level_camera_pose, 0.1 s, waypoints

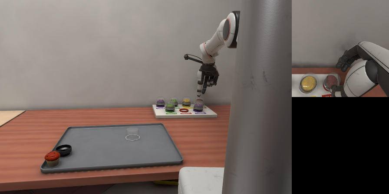R 327 234 1166, -10 99 11, 43 -6 90, 53, tips 22 29 176, 34 104 178, 9 104 178, -14 57 94, -30 56 85. Base. Camera 1143, 0 22 97, 100 0 0
R582559542490599511543494590053t500500500i500500500m500500500r500500500l500500500 B500500500

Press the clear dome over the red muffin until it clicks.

R581560542490599511543494590053l500500499
